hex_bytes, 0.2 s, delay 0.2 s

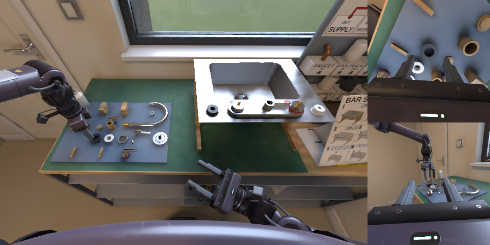R 38 463 159, -86 -19 47, 47 0 88, 57. L -404 560 375, 0 100 0, -50 0 86, 59. Base. Head 0 53. Camera 647, 0 80 60, 100 0 0

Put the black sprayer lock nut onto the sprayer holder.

8008008008008008007A88037FF80580080080075C800800800800800
